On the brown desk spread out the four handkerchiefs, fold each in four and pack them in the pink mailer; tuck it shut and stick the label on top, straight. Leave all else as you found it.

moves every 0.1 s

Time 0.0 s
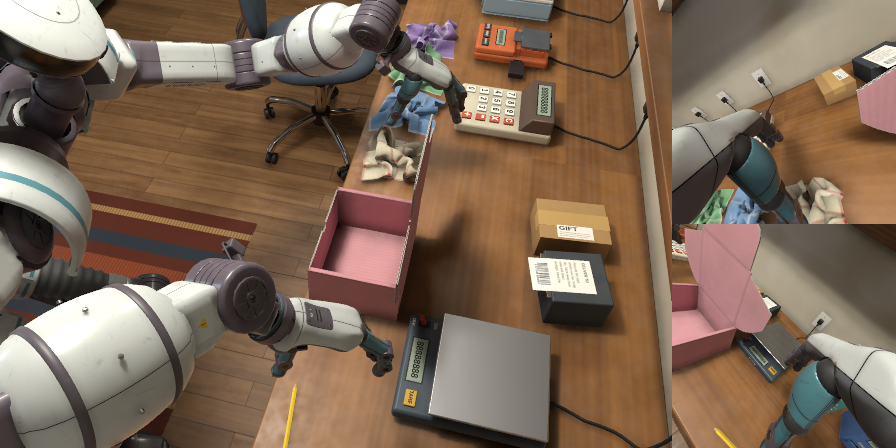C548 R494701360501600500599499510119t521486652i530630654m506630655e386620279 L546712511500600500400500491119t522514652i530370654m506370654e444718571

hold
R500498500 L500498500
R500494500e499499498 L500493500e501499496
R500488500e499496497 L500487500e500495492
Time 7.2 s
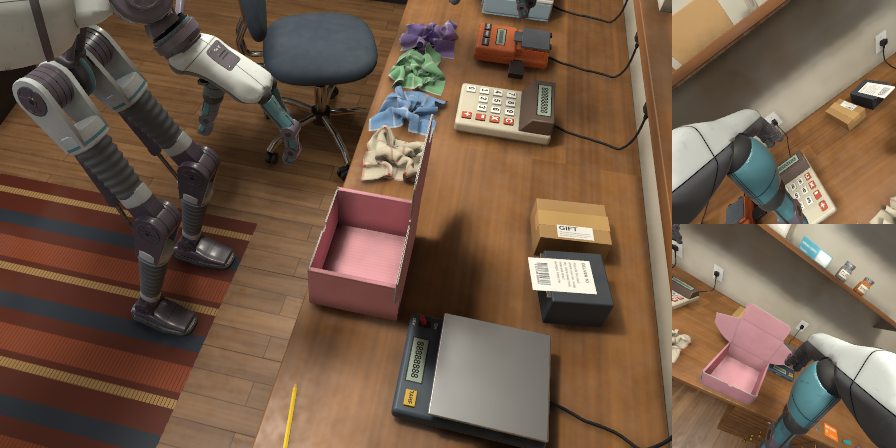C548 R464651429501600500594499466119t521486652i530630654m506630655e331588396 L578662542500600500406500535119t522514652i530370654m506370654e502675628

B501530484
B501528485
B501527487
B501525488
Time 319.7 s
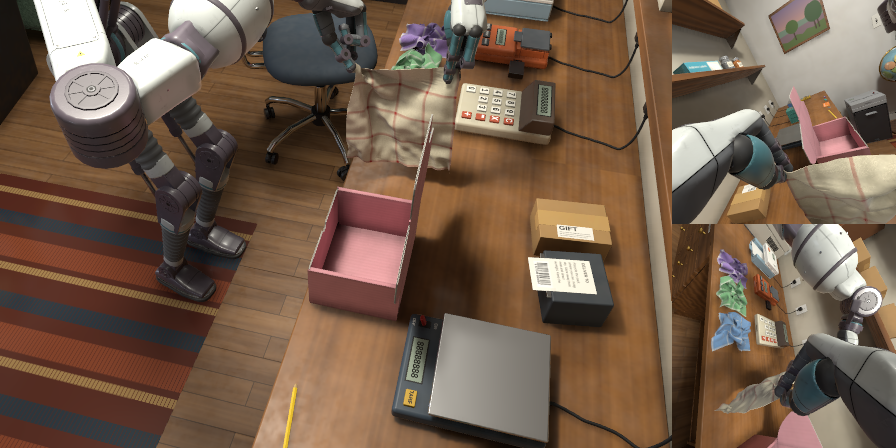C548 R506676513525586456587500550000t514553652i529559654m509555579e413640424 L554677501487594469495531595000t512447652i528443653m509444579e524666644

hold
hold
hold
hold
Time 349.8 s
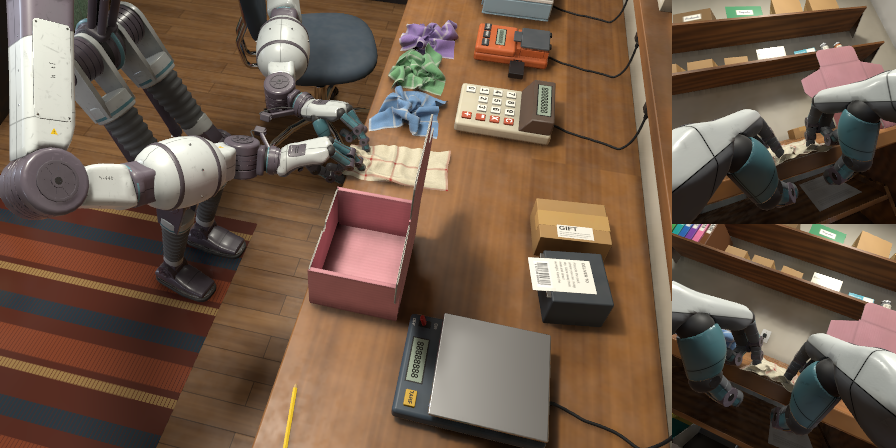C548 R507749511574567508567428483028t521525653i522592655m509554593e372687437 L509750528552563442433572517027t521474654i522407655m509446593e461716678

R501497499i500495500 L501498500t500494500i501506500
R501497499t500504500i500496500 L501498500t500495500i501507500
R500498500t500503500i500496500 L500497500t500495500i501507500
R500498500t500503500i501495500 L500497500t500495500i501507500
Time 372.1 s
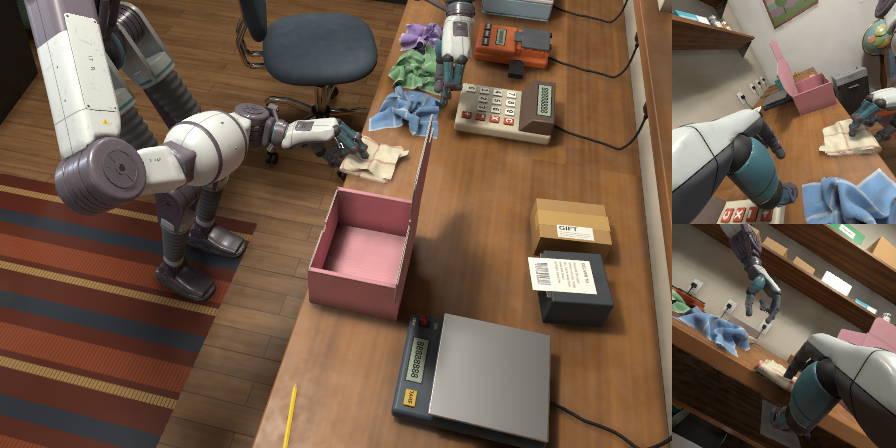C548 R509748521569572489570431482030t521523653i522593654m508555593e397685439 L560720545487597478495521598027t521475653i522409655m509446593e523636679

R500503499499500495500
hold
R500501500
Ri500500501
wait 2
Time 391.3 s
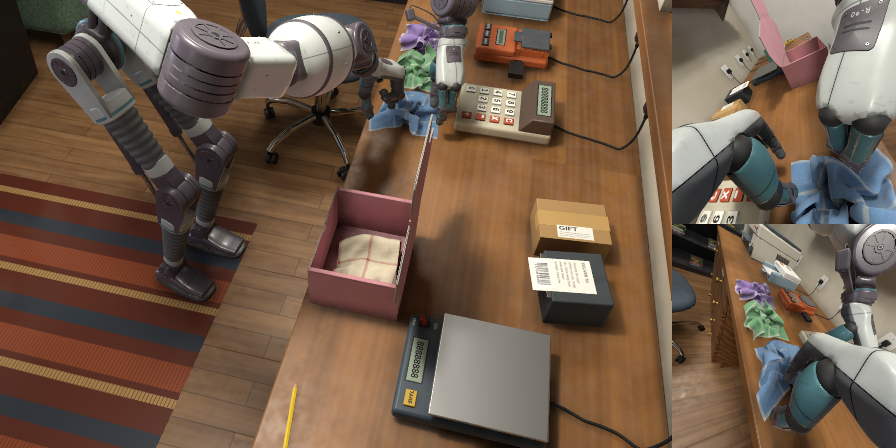C548 R527732550500600500584500555027t521525653i522591655m509554593e448634445 L560734545493600499491500600027t521475653i522409655m509446593e528630668

R501507501498498502500 L499506500500502499500
R502510502498498503500 L499509501500503499500
R503514503497498505500 L499512501500503499500
R504515504496497505500 L499513501500503499500e501505496
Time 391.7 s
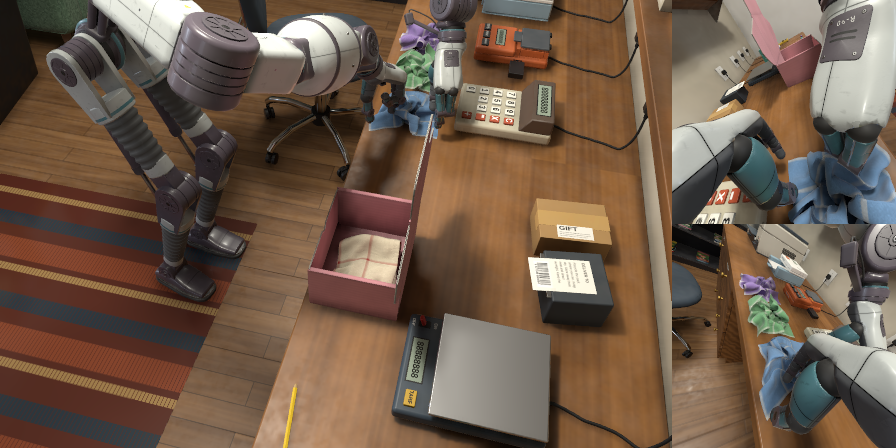C548 R527736550495600497582506557027t521525653i522591655m509554593e452633448 L559737546495600500495500600027t521475653i522409655m509446593e528632667

R504514504496497504500 L499513502500504499500
R503512503497497504500 L499510501500503498500
R502508501498498503500 L499507500501502499500
R501505501499499502500 L499504500
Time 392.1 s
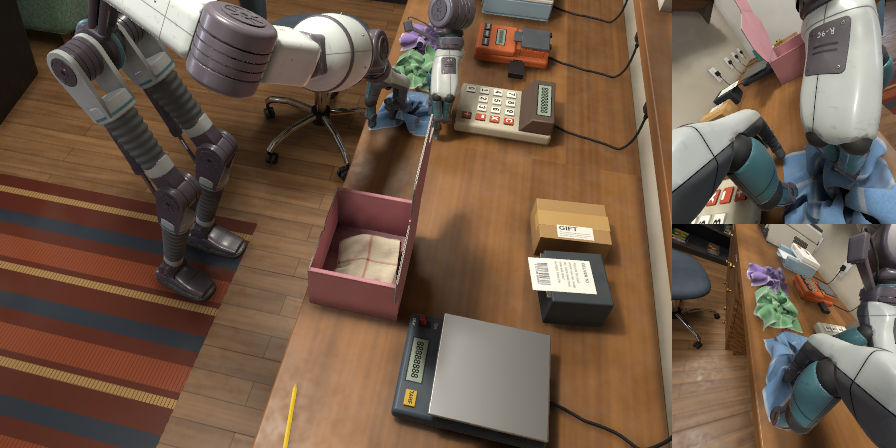C548 R528741552490599492579513560026t521525653i522590655m509554593e458632454 L559741546497600500499500600027t521475653i522409655m509446593e528634666

Ri500501500 L499502500500501500500
hold
hold
hold
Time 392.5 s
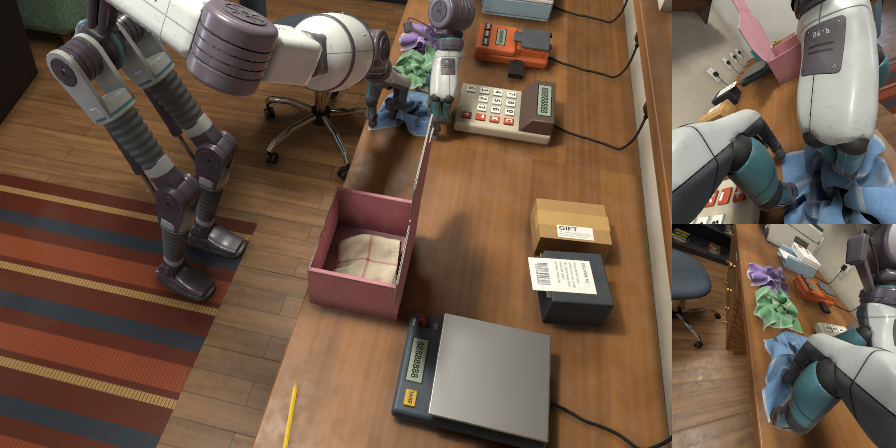C548 R529741552490599492579513560026t521525653i522589654m509554593e458632454 L558742546497600500500500600027t521475653i522409655m509446593e528635666

hold
R498505500
R498506500i499503501
R500500500500500500500
R499500500
R500501500499500501500
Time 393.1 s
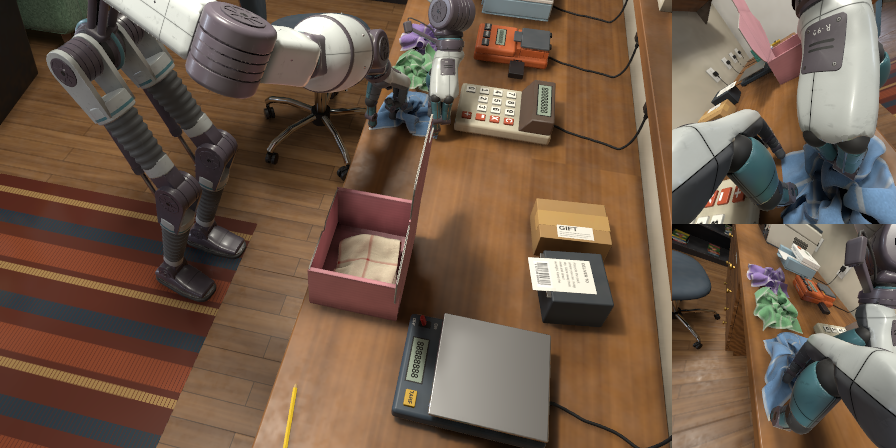C548 R529741552490599493579512560027t521525653i522591655m509554592e458632454 L558742546497600500500500600027t521475653i522409655m509446593e528635666

Ri500502500
hold
hold
R498501499501500500500
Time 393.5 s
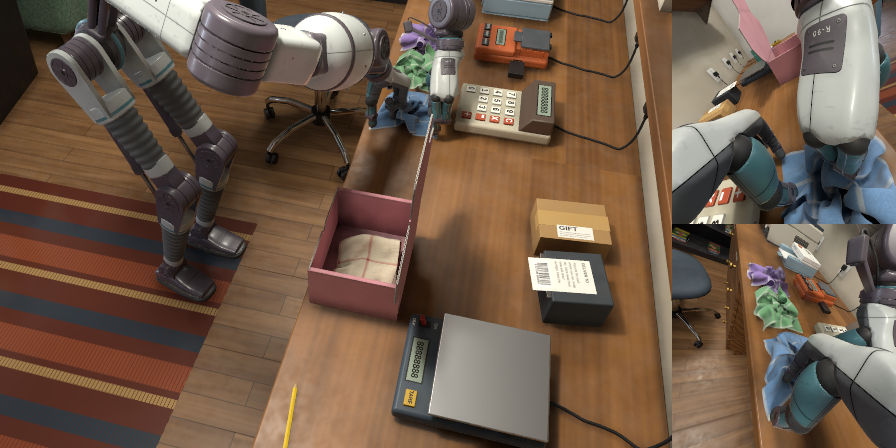C548 R529741552489599492579513560027t521525653i522591655m509554593e458632454 L558742546497600500500500600027t521475653i522409655m509446593e528635666

R497501499502500498500i500501500
R497501498504500495500
R497500498506500492500
R496499498508500490500i500499500
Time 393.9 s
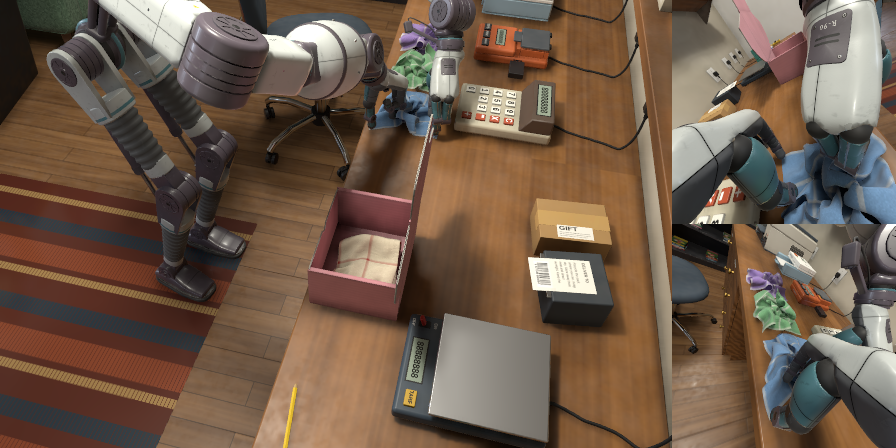C548 R528741552496600497580505560028t521525653i522592655m509554592e453636450 L559742546497600500500500600027t521475653i522409655m509446593e528635666

R495500497508500489500
R495500497508500490500
R496500498507500491500i500499500
R498500498505500493500
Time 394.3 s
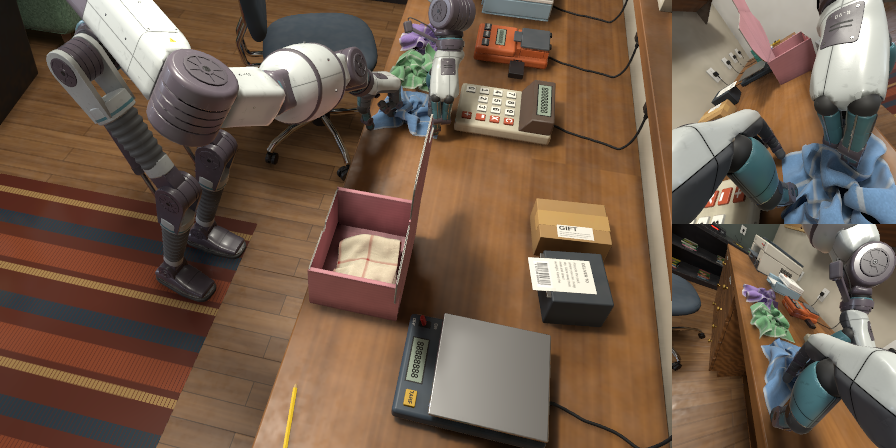C548 R527740551511599508579487560027t521525653i522591655m509554592e441647442 L559742546497600500500500600027t521475653i522409655m509446593e528635666

R499501499504500496500
hold
hold
hold
hold
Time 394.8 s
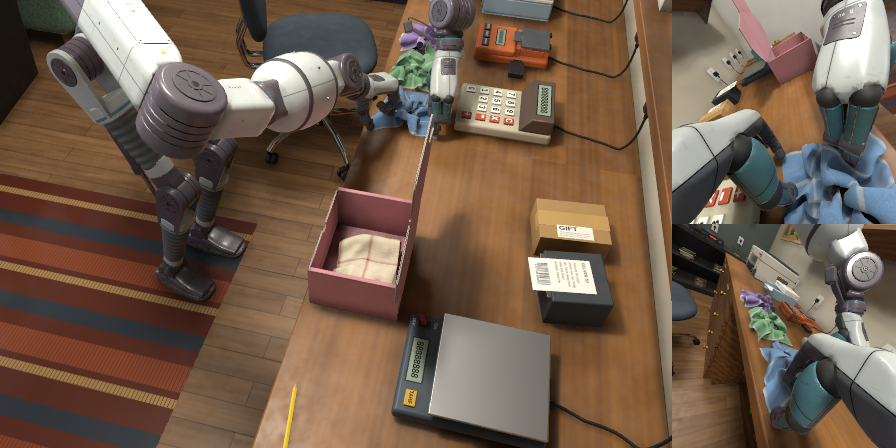C548 R527740551514598511578482559027t521525653i522591655m509554592e437651441 L559742546497600500500500600027t521475653i522409655m509446593e528635666

hold
R500502500
hold
R500500500
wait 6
R499501496
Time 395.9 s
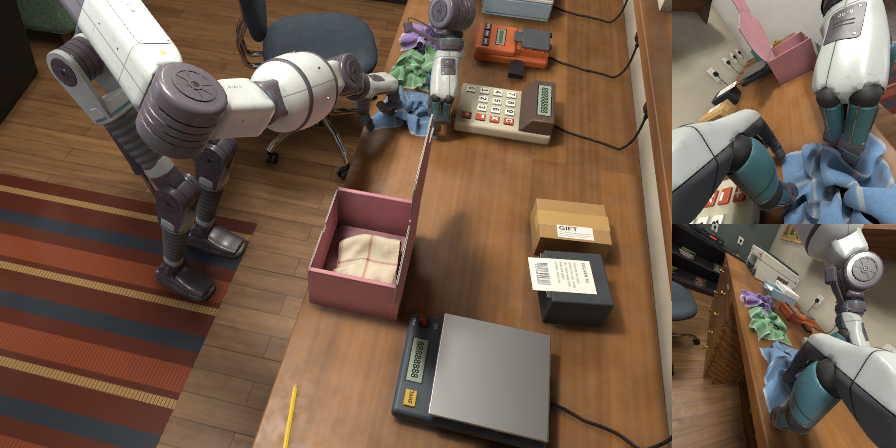C548 R527740551514598511578482559027t521525653i522591655m509554592e437651441 L559742546497600500500500600027t521475653i522409655m509446593e528635666

R498501492t501500500
R498501489
R498502490
R498502490
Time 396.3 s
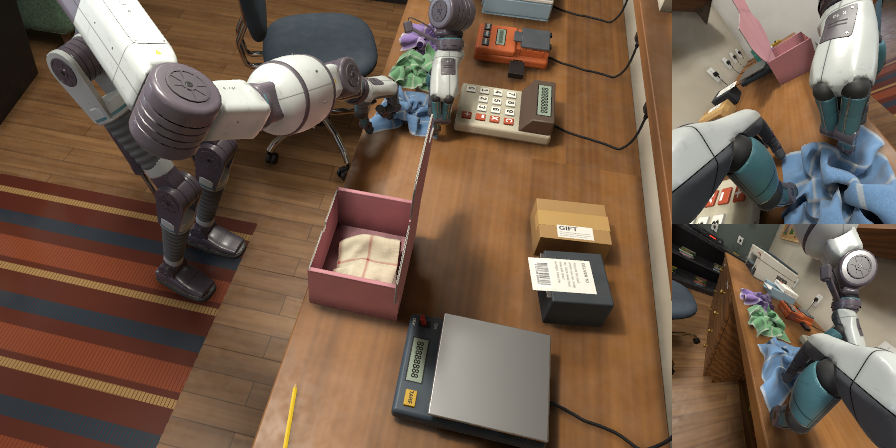C548 R526740547514598511579482559025t522527653i522591655m509554592e435650439 L558742546497600500500500600027t521475653i522409655m509446593e528635666

R498502490t499498500
R498502489t499497500
R498502489
R498502489t499496500
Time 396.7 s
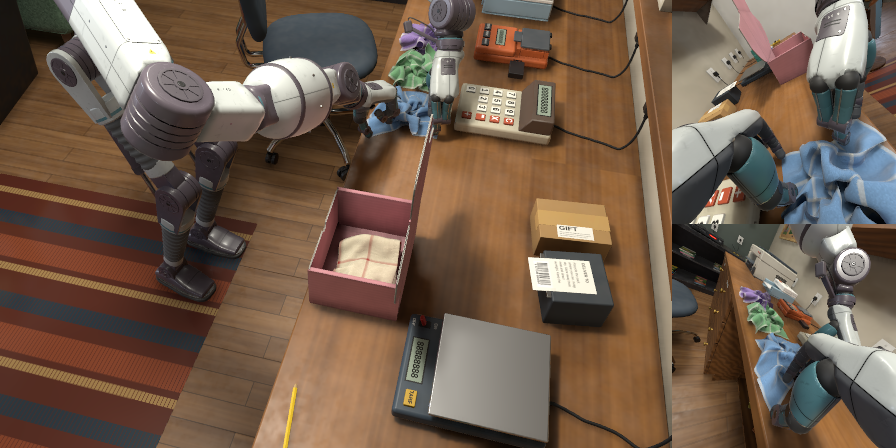C548 R525741543514598511578482559025t522527653i522591655m509554592e433648437 L558742546497600500500500600027t521475653i522409655m509446593e528635666

R498502490t498495501
R499502493
hold
Rt498496500
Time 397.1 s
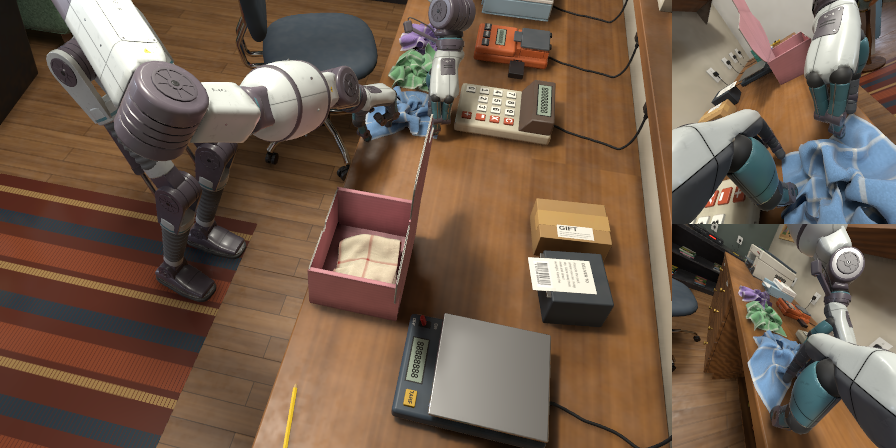C548 R525740540514598511579482559026t522526653i522591655m509554592e431647435 L558742546497600500500500600027t521475653i522409655m509446593e528635666

hold
Rt498496500
R500503500499499500500
R500504500498499502500 L500501500
R501504501496498504500t499496501
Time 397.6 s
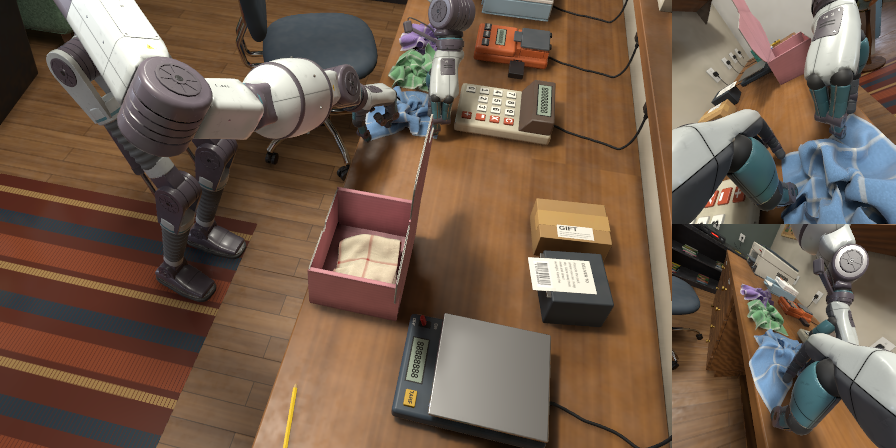C548 R524741540512599509578485560026t521526653i522591655m509554592e433645436 L558742546497600500500500600027t521475653i522409655m509446593e528635666

R502504502495497505500 L500503501
R502505502495496505500t499495501
R502505501495497506500 L500503501
R501505501495497505500
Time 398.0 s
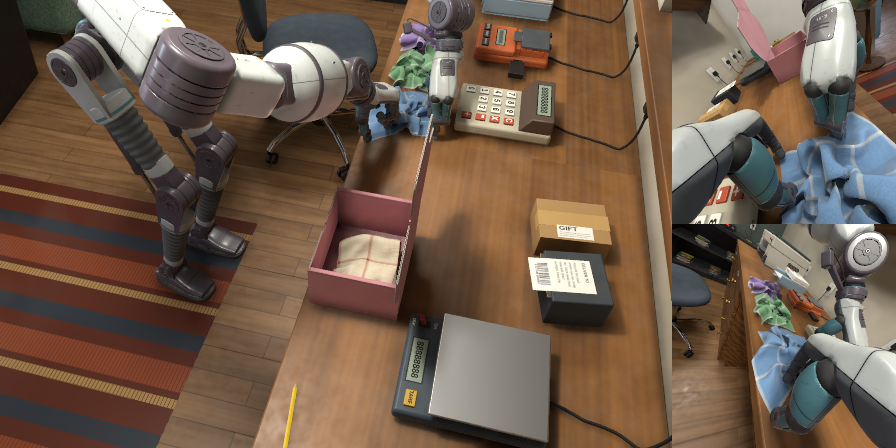C548 R525742541503600502576496565028t521524653i522591655m509554592e443635440 L558743547497600500500500600027t521475653i522409655m509446593e528635666

R501504501497498503500 L500502500
R501503500498499502500t500497500
R500503499t500498500
Rt500499500
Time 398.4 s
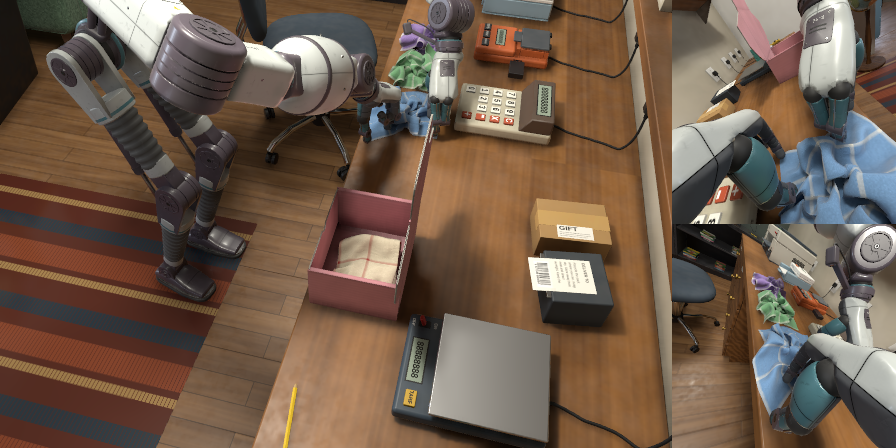C548 R525742541501600500575499566030t520522654i522591655m509554592e447631443 L558743547497600500500500600027t521475653i522409655m509446593e528636666

Rt501502500
Rt501503500
R500503499500500500500 L501501500
Ri500499499 L501503500
Rt501503499 L500504500
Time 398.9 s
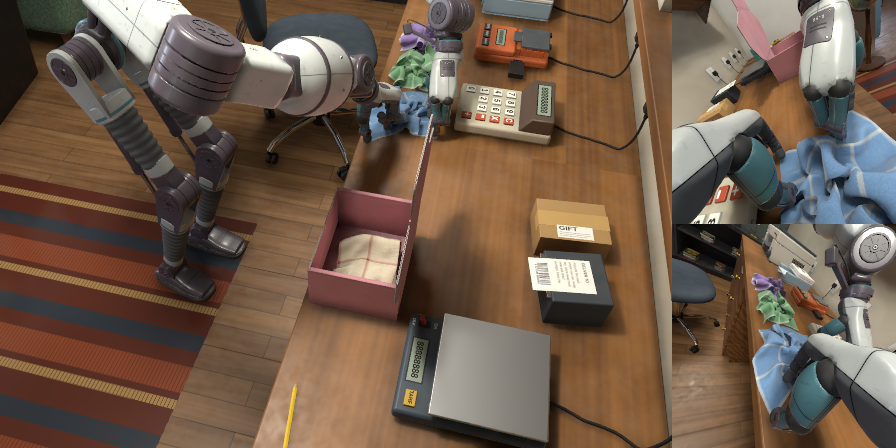C548 R525742541501600500575499566028t521524653i522591655m509554592e446631443 L558744547497600500500500600027t521475653i522409655m509446593e528636666

L500503500
R501502501 L500504500t500499500
Rt501503500i500498500
Rt501507499i501493499m500500497
R500502500t501512498i502488498m500499496
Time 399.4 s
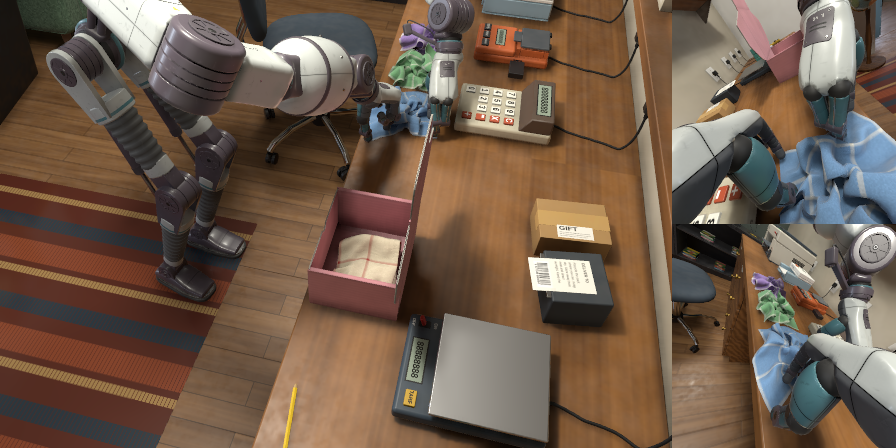C548 R525742541501600500575499566023t522528653i522588654m509554592e447632443 L558744546497600500500500600027t521475653i522410655m509446593e528636666

Ri501490499m500500496
Rt500504500i500497500m500500496
Ri499501501m500500496
Rt499498501i499503501m500500496 Lt500498500
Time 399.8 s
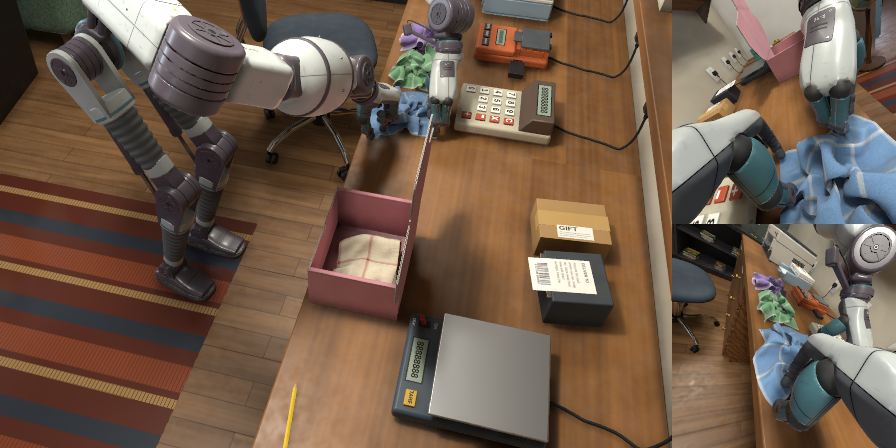C548 R525742541501600500575499566010t522536651i523579653m509554586e446632443 L558744546497600500500500600027t521475653i522410655m509446593e528636666

Rm500500498
R501501500501500499500t499495501i499505501m500500503
Rt500492501i499509501m500501505
Rt500491501i499508501m500501505
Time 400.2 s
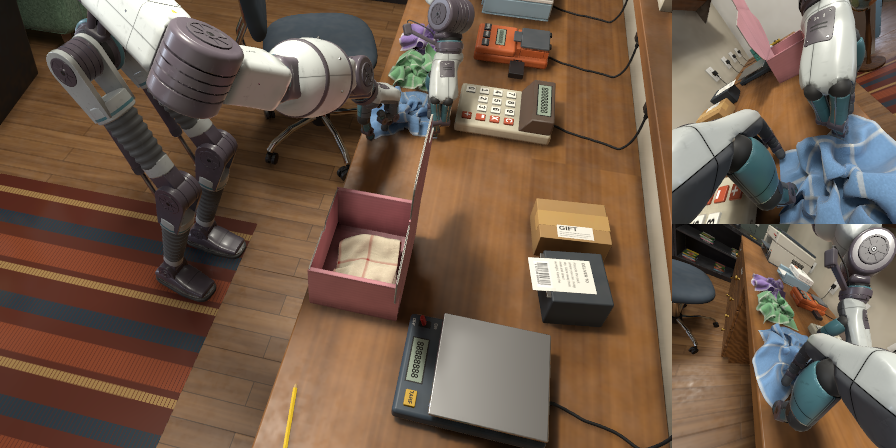C548 R525742541502600501575498566016t522533652i523585654m509554587e446632442 L558744546497600500500500600027t521475653i522409655m509446593e528636666

Rt499491501m500502504
R500502500t500492501m500500503 Li500499500
Ri500501500
Rt500495501m500499502
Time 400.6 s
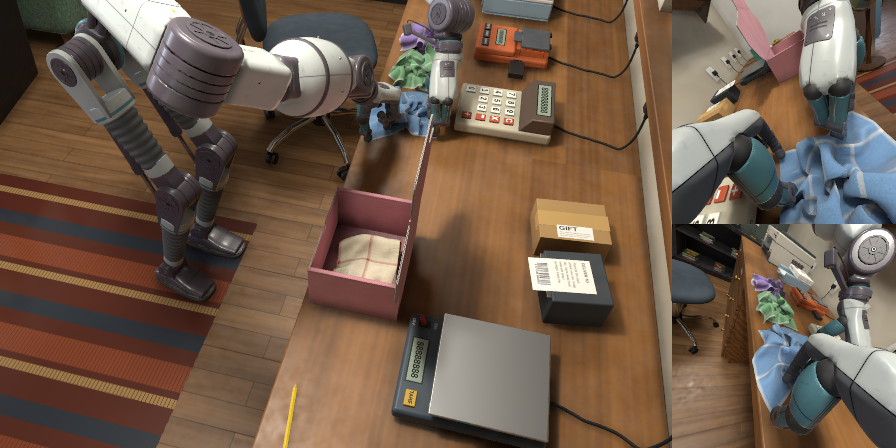C548 R525742541502600501575498566027t521525653i522590655m509554592e446632442 L558744547497600501500499600027t521475653i522409654m509446593e528636666

Rt500496501
hold
R500503499
Rt500503500i500497500 Lt500496500i500502501
Rt500505500i500495500 L500503500t500495500i500504500
Rt500506500 Lt500495500i501505500
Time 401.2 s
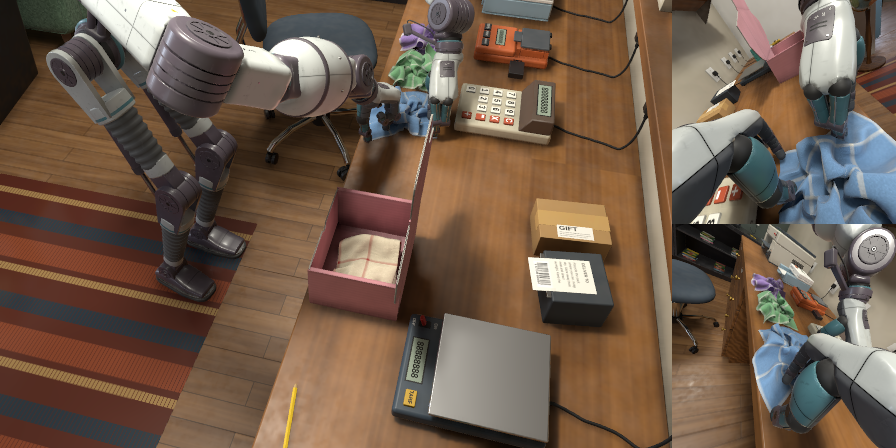C548 R525742541501600501575499566023t521527654i522587655m509554593e446632442 L558744546497600500500500600022t521471653i522411655m509446593e528636666

Ri500495500 Lt500495500i501507500
Rt500506500i501495500
Rt500506500i501495500 Lt500495500i501506500
Rt500506500i500495500 Lt500496500i501507500
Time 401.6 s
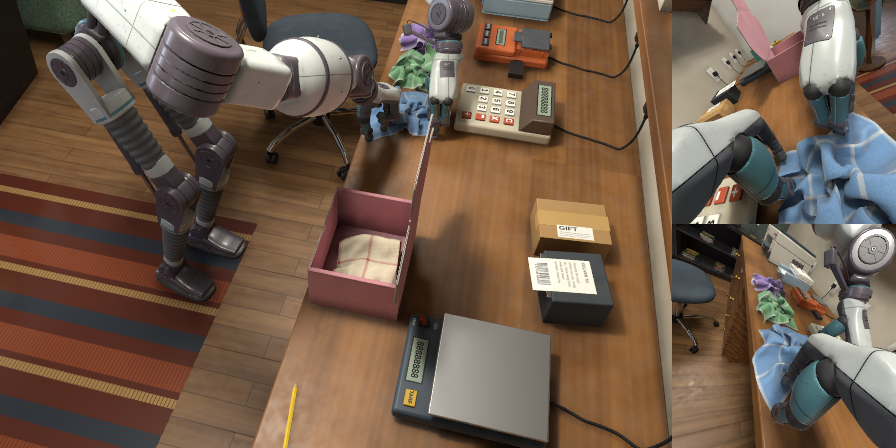C548 R525742541501600500575499566016t521531654i523581655m509554593e446632442 L558744546497600500500500600015t521466653i523416655m509446593e528636666

R501502501t500506499i500495500 Lt500496500i501507500
Rt500507499i500495500 Lt500495500i501508500
Rt500506500i500495500 Li501509499
R500502500i501495500 Lt500495500i501510499
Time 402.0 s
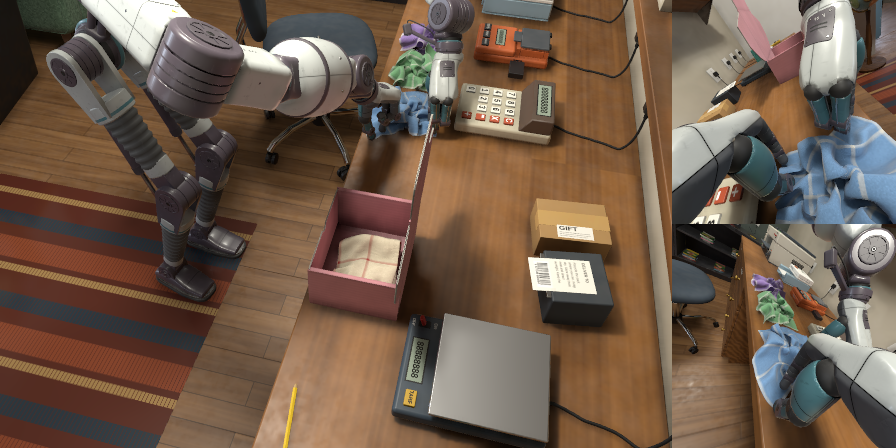C548 R525742541502600501575498566006t521538653i524575655m509554593e446632442 L558744546497600500500500600006t522461653i523423656m509446593e528636666

Rt501504500i501494500 Lt500495500i501509499
R500503500t501506500i501495500 Lt500495500i501507500
Rt500506500i500494500 Lt500495500i501507500
R501503500t500506500i500494500 Lt499495500i501508499
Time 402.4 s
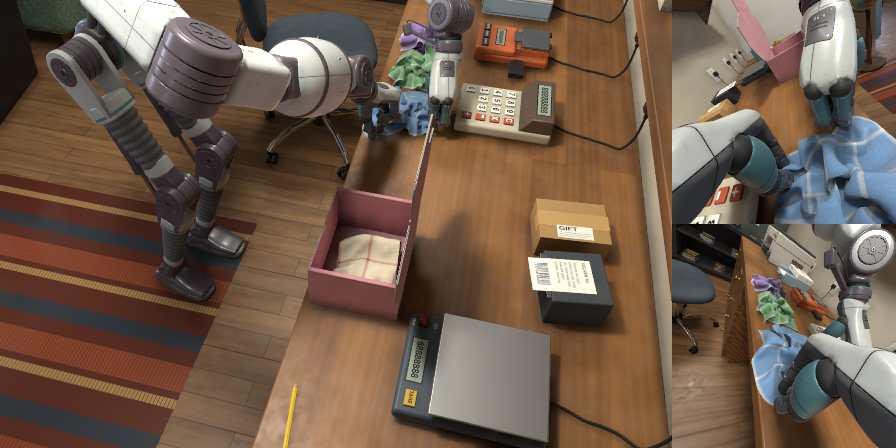C548 R525742541502600501575498566000t521543654i524569656m509554593e446632442 L558744546497600500500500600000t522455654i524429656m509446593e528636666

Rt500506499i501494499 Lt499495500i501510498
Rt500507499i501493498 Lt500495500i501508498
Rt500506500 Lt500494499
Rt500505500 Li501507498m500500499
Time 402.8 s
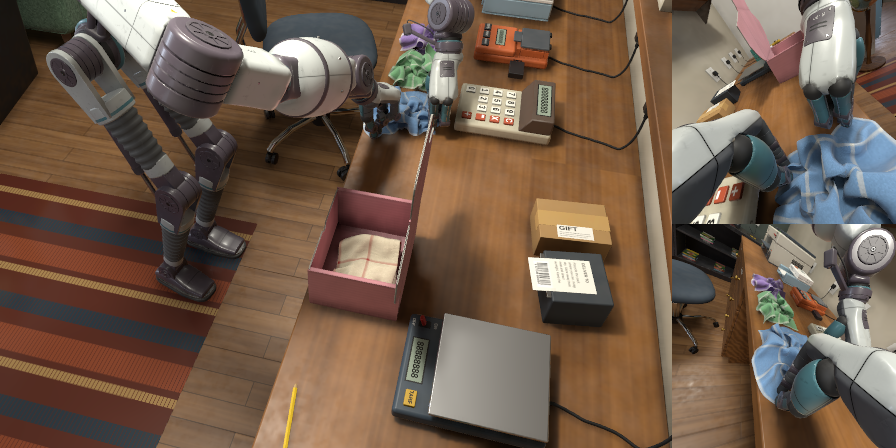C548 R525742541502600501575498566000t521547654i525564655m509554593e446632442 L558744546497600500500500600000t521452654i524432656m509446593e528636666

Rt500507499 Lt501489496i502514496m500500497
Rt500508499i500499500 Lt502483494i504520493m500501496
R501502500t501510497i501495498m500500499 Lt502481493i504521492m500500496
Rt502515495i502487496m500500496 L500504501m500500496
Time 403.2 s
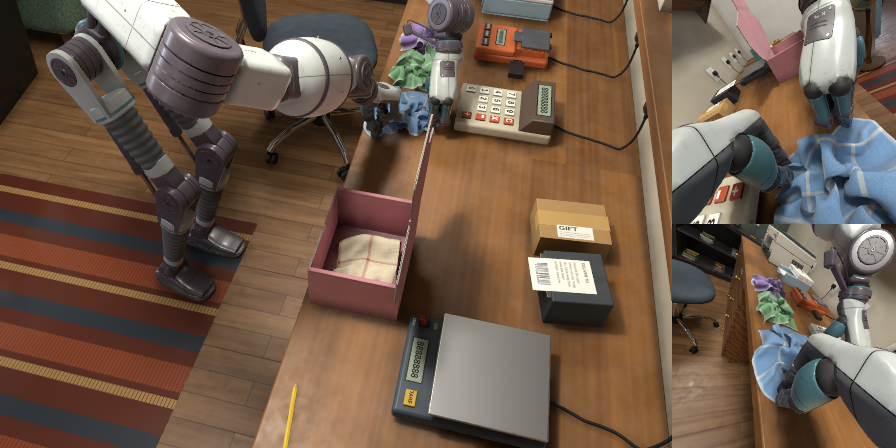C548 R525742541502600501575498566000t521550654i525565655m509554592e446632442 L558744546497600500500500600000t523452654i527433656m509446588e528636666

Rt502519492i503482493 Lm500500496
R500503501t502519493m500500496 Lm500500496
Ri503482493m500500496 Lm500500496
Rm500500496 Lm500500496
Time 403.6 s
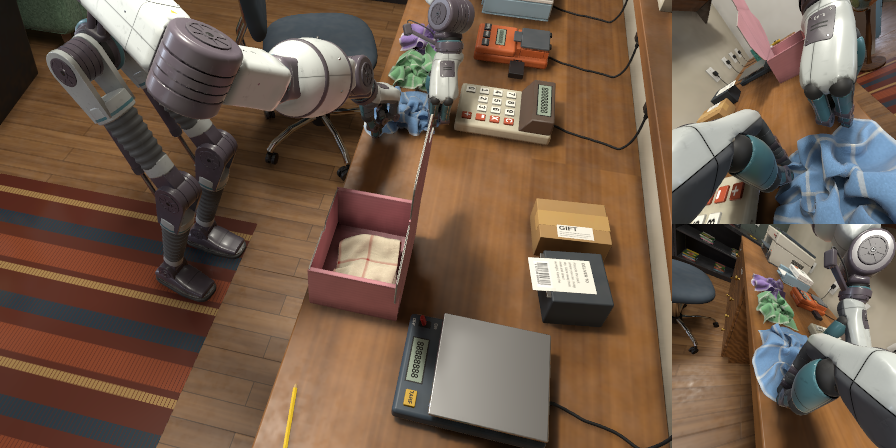C548 R525742541502600501575498566000t520551653i525564655m509554586e446632442 L558744546497600500500500600000t523452654i527433656m509446583e528636666

R501502500m500500496 L500503500m500500496
Rm500500496
R501503500m500500496 Lm500499498
Rm500500496
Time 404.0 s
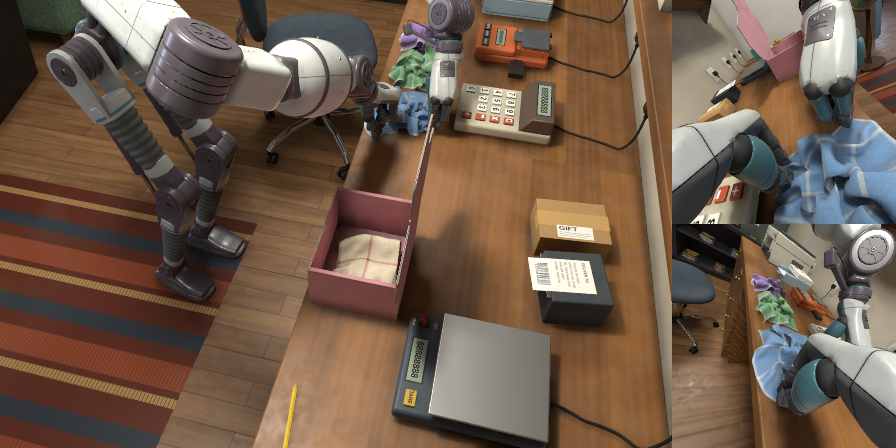C548 R525742541502600501575498566000t520551653i525564655m509554581e446632442 L558744546497600500500500600000t523452654i527433656m509445580e528636666

Rm500501497 L500504501m500499499
hold
Rm500501499
hold
hold
L500503500
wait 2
R500502500 L500504501
hold
R501503500
L500503500
hold
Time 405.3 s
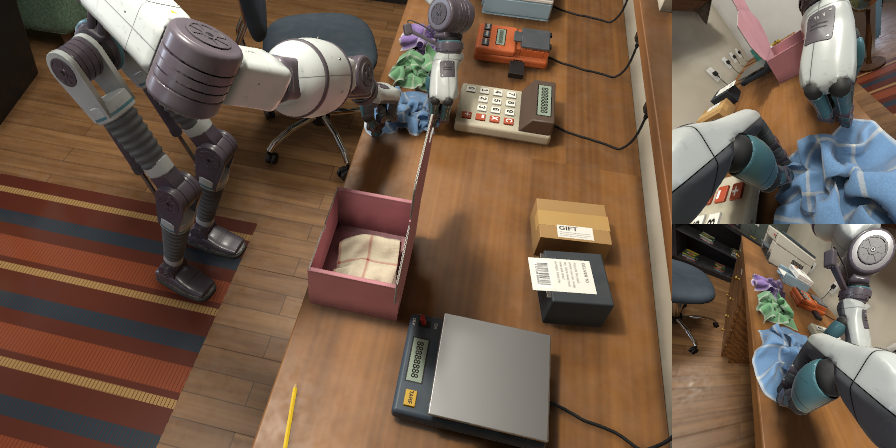C548 R525742541502600501575498566000t520551653i525564655m509556578e446632442 L558744546497600500500500600000t523452654i527433656m509444579e528636666

hold
R500503500
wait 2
R500500500 L500501500
R500497500 L500497500
R499490499 L501490499
R498484498 L501483498
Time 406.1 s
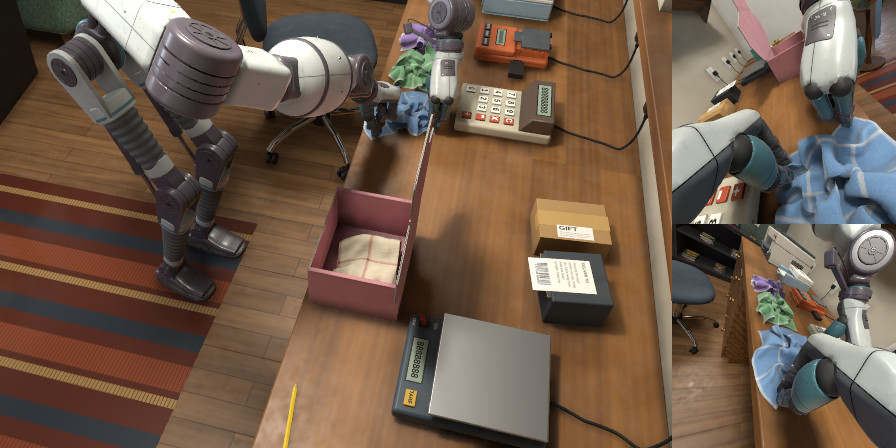C548 R525740541502600501575498566000t520551653i525564655m509556578e445631441 L559742546496600500500500600000t523452654i527433656m509444579e528635666

R497481498 L501480497
R496482499500500501500 L501481498
R497481499t502511497i501490497m500500501 L502481498e501488502
R498482499m500500502 L502482498e501488501
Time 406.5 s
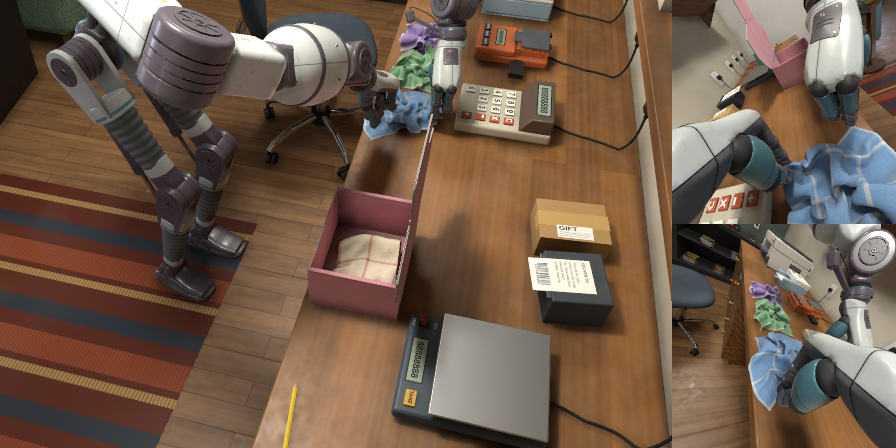C548 R523732540501600501575498566000t520551653i525565655m509556579e444625439 L559734545497600500500500600000t523452654i527433656m509444579e528631667

R498487499500500501500t502509497i501492497m500499503 L500487498e501492500
R499492499t501503499i500498499m500499504 L500491499
Rt501502499m500499506
Rt501503498i501497499m500500506 L501499500
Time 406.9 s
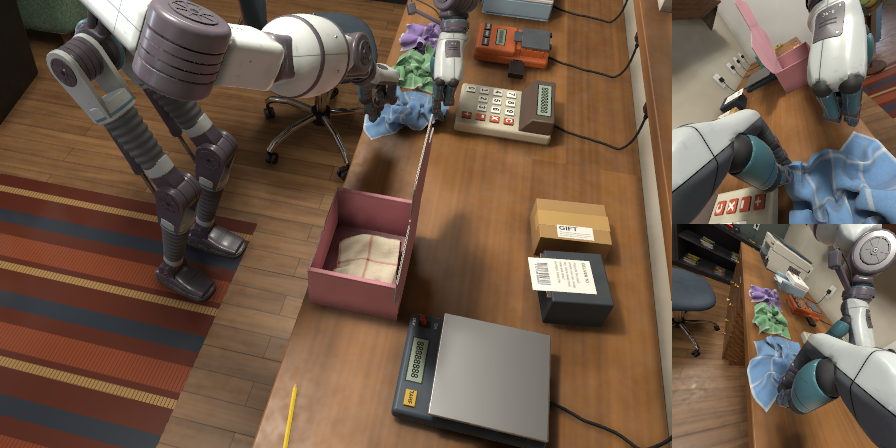C548 R522728540501600501575499566000t520550654i525566655m509554584e443622439 L559729545497600500500500600000t523452654i527433656m509444579e529629668

hold
R500500500t501504499i501496499m500500501
Rm500500499
hold
R500501501500498500500t501501499i500499500
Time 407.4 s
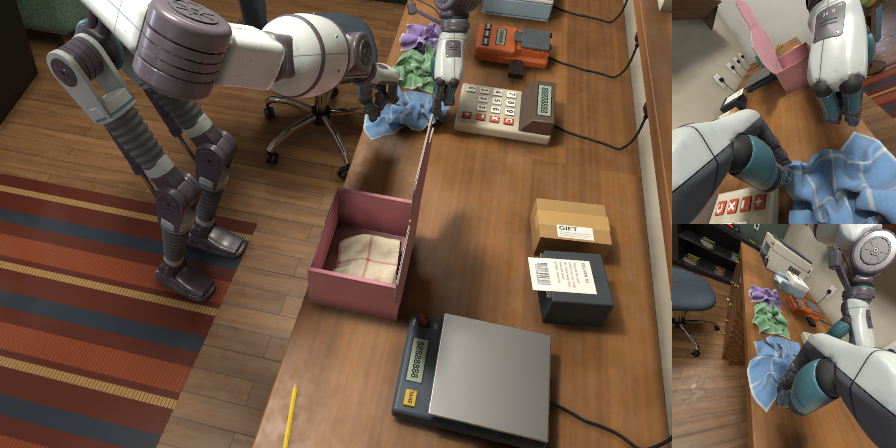C548 R523728540501600501575499566000t520550653i525566655m509555587e443622439 L559729545497600500500500600000t523452654i527433656m509444579e529629668

R501501502500496500500t501489500i499512501m500500502
R502502505500494500500t501476500i497525501m500500505e511485508
R502503507500492500500t500473500i497523499m500500506e516482513
R502505507499490500500t500482500i497518499e515486513
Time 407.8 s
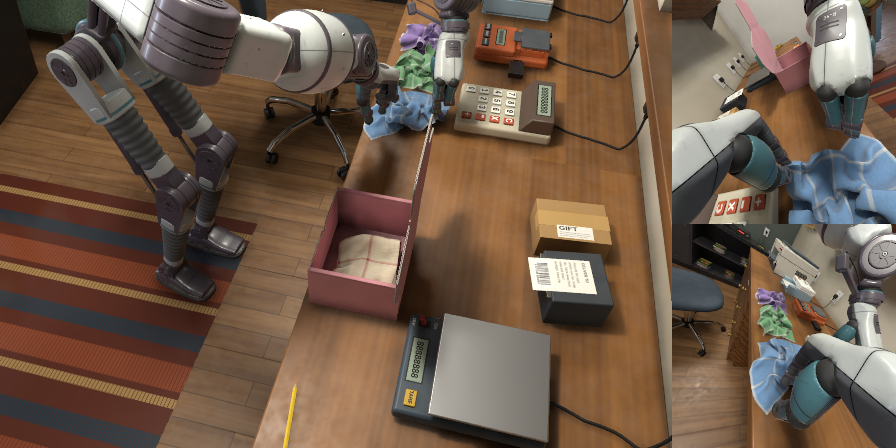C548 R523729541501600501570499572021t521529653i523587656m509554591e447617442 L559729545497600501500499600000t523452654i527433656m509444579e529629668

R502506507500489500500i499508499e511495510
R502507506500489500500e508505508
R502508505500490501500e503514503
R502508505500490500500t501501500e502517502
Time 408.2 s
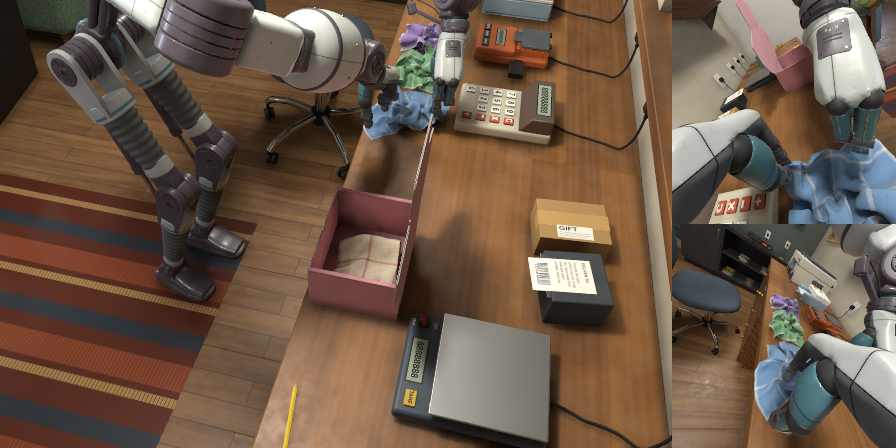C548 R524732544500600500557500582033t521521653i522594655m509554593e451618445 L559729545497600500500500600000t523452654i527433656m509444579e529629668

R501510505500490500500e503515503
R502510504500491500500e504515505
R502511505500492500500e503517505
R501513503500493500500e501518503
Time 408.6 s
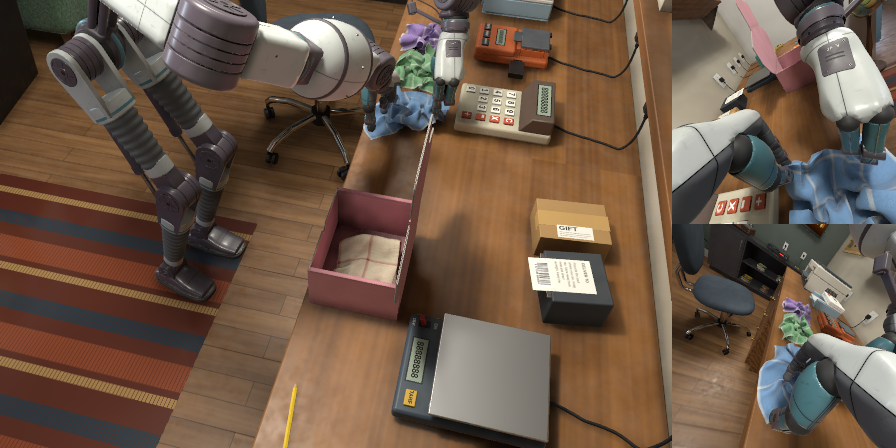C548 R525736546500600500546500589032t522522653i522595655m509554593e452625447 L559729545497600500500500600000t523452654i527433656m509444579e529629668

R499514502500495500500e500516502
R500512500e501510502
R500509500500499500500e501507502
R500505499e500504501
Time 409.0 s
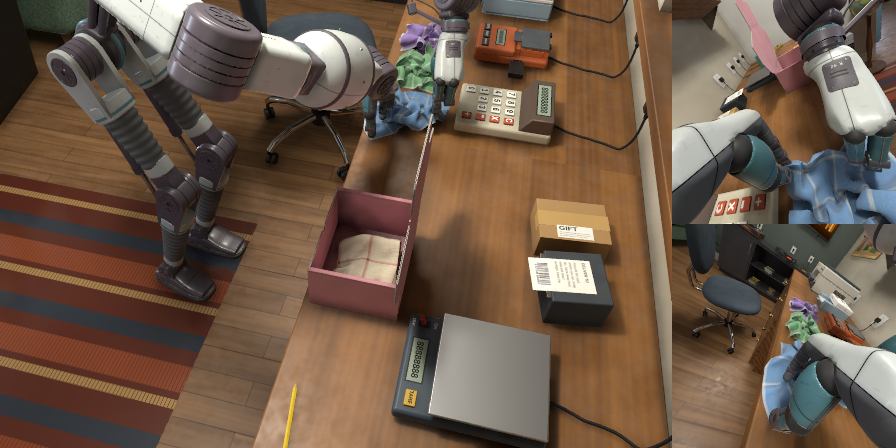C548 R525741547500600500541500591032t522522653i522595655m509555593e452630448 L559729545497600501500499600000t523452654i527433656m509444579e529629668

R500502500e500502500
hold
hold
hold
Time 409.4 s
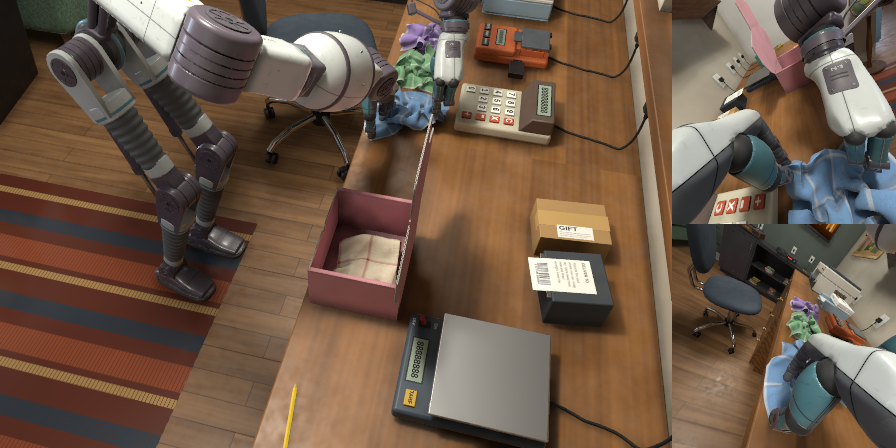C548 R525741547500600500541500591032t522522653i522595655m509555593e452630448 L559729545497600500500500600000t523452654i527433656m509444579e529629668

hold
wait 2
R500501500
R500503500
R500504500
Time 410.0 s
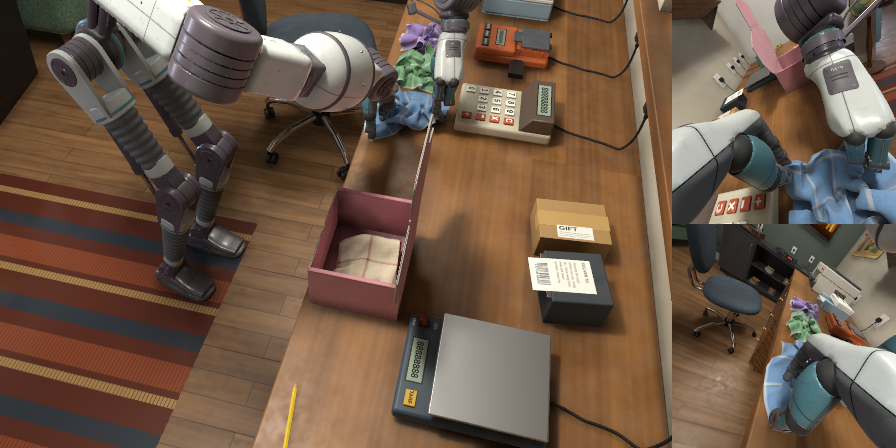C548 R525742547500600500541500591032t522522653i522595655m509555593e452630448 L559729545497600500500500600000t523452654i527433656m509444579e529629668

R500504500
hold
R500504499
Ri499500499
hold
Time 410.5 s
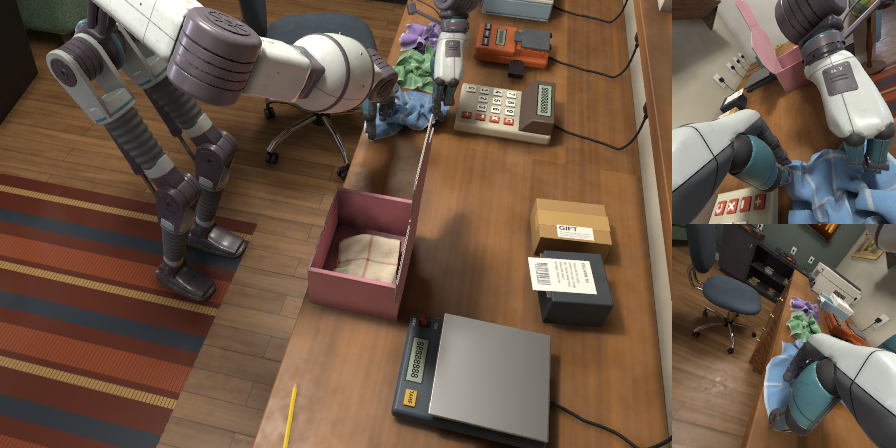C548 R525742547501600501541499591032t522522653i522594655m509555593e452631448 L559729545497600500500500600000t523452654i527433656m509444579e529629668

Rt499499500
R499504500t499499500
hold
hold
